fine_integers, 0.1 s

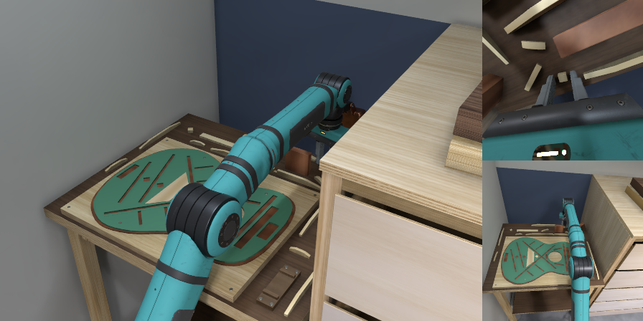R 953 -330 -6, 0 0 -100, 52 85 0, 30. Camera -284 -397 822, 80 20 -56, 23 -97 -2
95268,-32993,-624,-8487,-30240,7,2981

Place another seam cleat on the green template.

95269,-33025,-613,-8483,-30234,2,0
